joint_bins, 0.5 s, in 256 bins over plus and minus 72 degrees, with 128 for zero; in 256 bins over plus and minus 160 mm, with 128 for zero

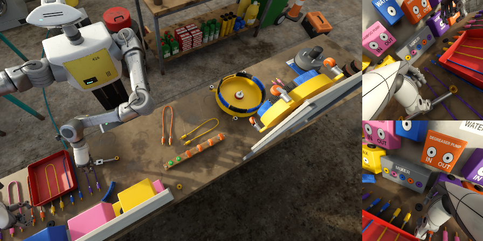R joints 92 94 -114 99 118 -22 10, 623 -527 100, 0 31 -95, 100 0 0, 23, tips 15 24 122, 17 78 124, 7 47 80, -11 43 72. L joints 88 7 -87 102 45 -84 103, 517 -239 72, 0 0 -100, -96 27 0, 42, tips 14 -21 134, 26 -80 136, 7 -80 135, -11 -43 71. Torso joints 682. Base. Camera 944 83 1024, -39 22 -90, 49 87 0

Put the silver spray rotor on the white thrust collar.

128 128 128 128 127 128 129 57 128 128 128 128 128 128 128 128 128 128 128 128 128 128 128 128 128 128 128 104 128 128 128 128 128 128 128 128 128 128 128 128 128 128 128 128
